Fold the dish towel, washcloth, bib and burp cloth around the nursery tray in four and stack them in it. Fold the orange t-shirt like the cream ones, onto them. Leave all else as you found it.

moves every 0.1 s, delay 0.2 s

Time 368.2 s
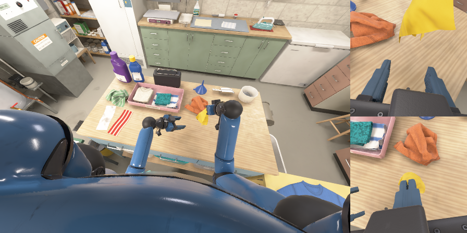C558 R549643348489580559598500518002e555651256 L512669339578554533539500408059e448655243

hold
hold
hold
hold
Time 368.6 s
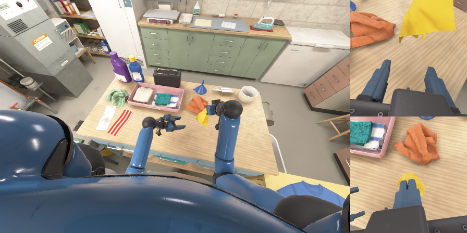C558 R549643348489580559598500518002e555651256 L512669339578554533539500408059e448655244

hold
hold
hold
hold
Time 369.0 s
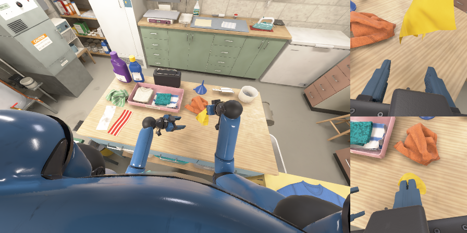C558 R549643348489580559598500518002e555651256 L512669339578554533539500408059e448655243

hold
hold
hold
hold
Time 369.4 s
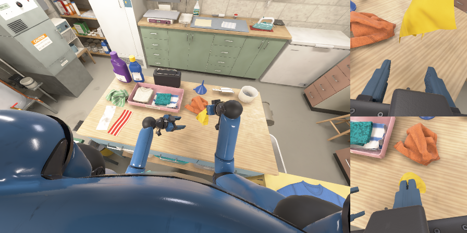C558 R549643348489580559598500518002e555651256 L512669339578554533539500408059e448655243

hold
hold
hold
hold
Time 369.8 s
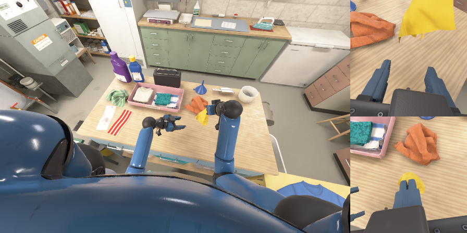C558 R549643348489580559598500518002e555651256 L512669339578554533539500408059e448655244

hold
hold
hold
hold
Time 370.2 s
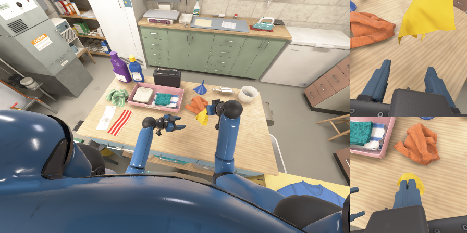C558 R549643348489580559598500518002e555651256 L512669339578554533539500408059e448655243

hold
hold
hold
hold
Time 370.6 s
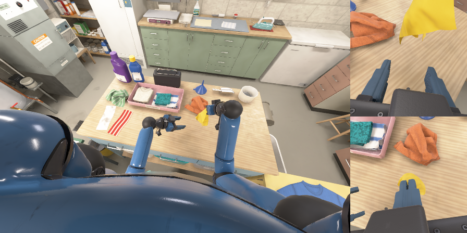C558 R549643348489580559598500518002e555651256 L512669339578554533539500408059e448655244

hold
hold
hold
hold
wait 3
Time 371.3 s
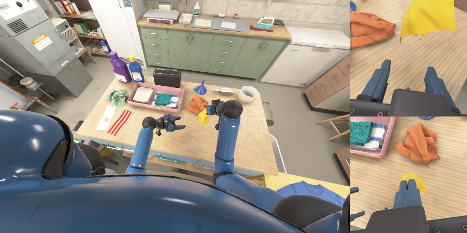C558 R549643348489580559598500518002e555651256 L512669339578554533539500408059e448655244

hold
L503499496501497499500
L506498492501494498497
L508497488501493498500
L509496487502492498500
L510495487502491497500
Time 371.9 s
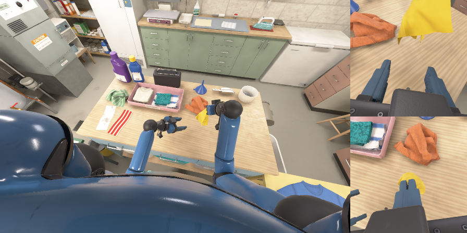C558 R549643348489580559598500518002e555651255 L514669336576552539545500411059e445654238

L511496488502491496497
L512496488503490496500
L512496489503489497500
L513495490502489497500
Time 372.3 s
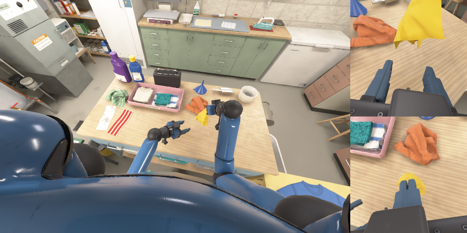C558 R549643348489580559598500518002e555651256 L519667330572547552558501419053e438652231

L514495492502489496497
L515496495503489496500
L516497497503489497500
L516496498502489497500
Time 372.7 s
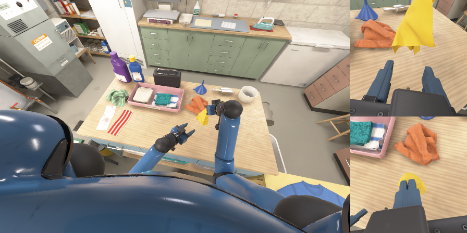C558 R549643348489580559598500518002e555651256 L525665327564541565571501430050e430651234

L515495498503488498500
L514496499503489498500
L513496500502490498500
L512497500502490498500
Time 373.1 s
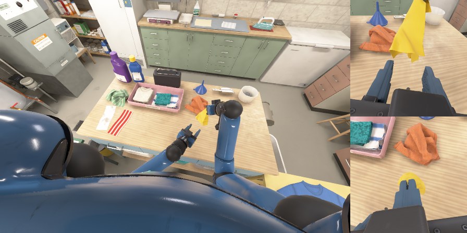C558 R549643348489580559598500518002e555651256 L533663326552535578583500444050e432653242

L511497499502491498500
L510497499502493499500
L508498500502494499500
L504499500
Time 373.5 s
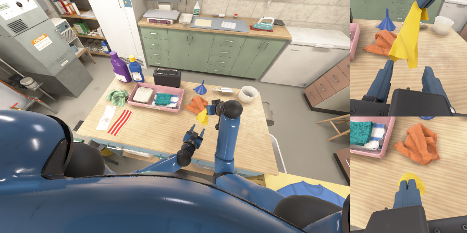C558 R549643348489580559598500518002e555651256 L537662326543532584589500454050e438654248

L501499500
hold
hold
L501500502499499500497
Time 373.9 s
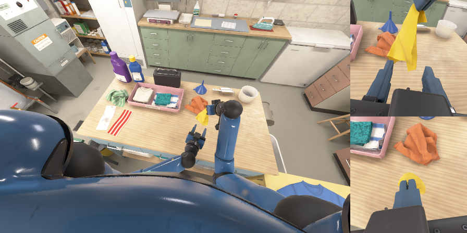C558 R549643348489580559598500518002e555651256 L538662326541531586590500457050e440654249

L503501505499499500494
L505501507499500501500
L505501508498500501490
L505501509498499501500
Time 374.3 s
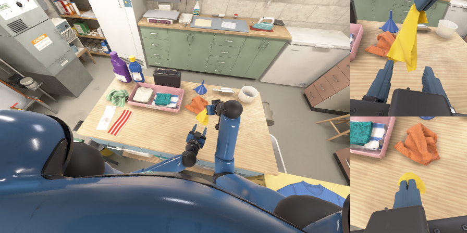C558 R549643348489580559598500518002e555651256 L540662328540532586591500458044e442655250

L505501509498499501497
L505501509498500501500
L505501508498500501500
L504501507
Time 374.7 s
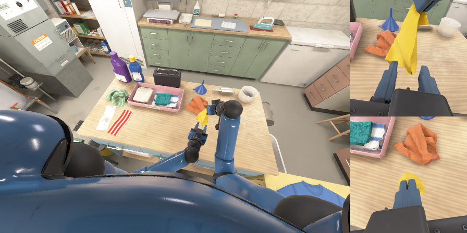C558 R549643348489580559598500518002e555651256 L542663332539535585591500458037e446655251

L503501506499499501500
L502501503
L501500500499500500497
hold
